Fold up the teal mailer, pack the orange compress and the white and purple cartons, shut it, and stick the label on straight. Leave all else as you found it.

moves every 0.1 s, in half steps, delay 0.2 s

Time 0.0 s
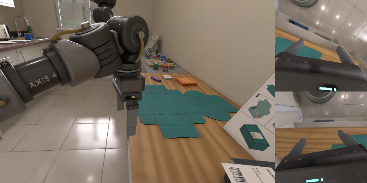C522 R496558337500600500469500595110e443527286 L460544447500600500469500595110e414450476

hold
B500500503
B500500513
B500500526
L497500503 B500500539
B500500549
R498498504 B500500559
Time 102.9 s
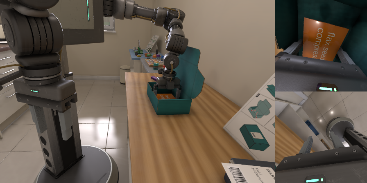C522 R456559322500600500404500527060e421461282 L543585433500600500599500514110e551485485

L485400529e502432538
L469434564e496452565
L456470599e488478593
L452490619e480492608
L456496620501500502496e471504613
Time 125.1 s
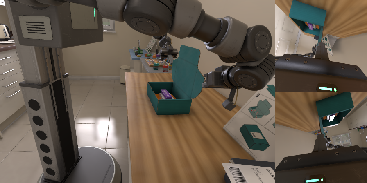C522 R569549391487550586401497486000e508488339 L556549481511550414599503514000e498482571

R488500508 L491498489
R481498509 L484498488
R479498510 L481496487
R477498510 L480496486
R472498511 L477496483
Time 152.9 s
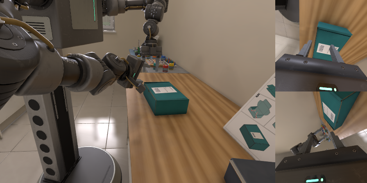C522 R510543404552527581463593493060e459509288 L520553455504598479598499518060e533462523

hold
hold
L499500498
hold
R497500503
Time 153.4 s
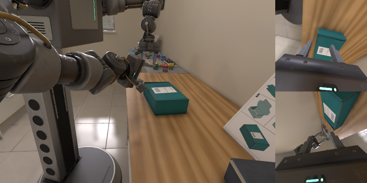C522 R511542403552527581463593493060e459508287 L518550462504598479598500518060e529459530

hold
hold
hold
hold
hold
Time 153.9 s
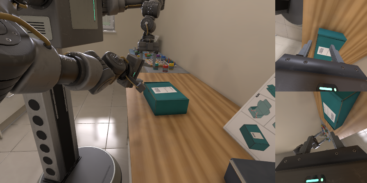C522 R510542403552527581463593493060e459508287 L517550462504598480598500518060e530459530

hold
hold
hold
hold
hold
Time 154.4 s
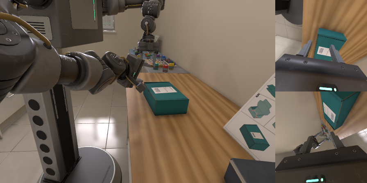C522 R510543403552527581463593493060e459508287 L517550462504598480598500518060e530459530

hold
hold
hold
hold
hold
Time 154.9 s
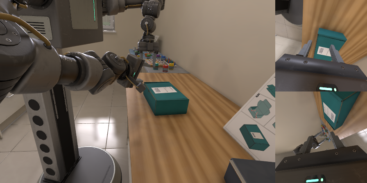C522 R510543403552527581463593493060e459508287 L517550462504598480598500518060e530459530

done
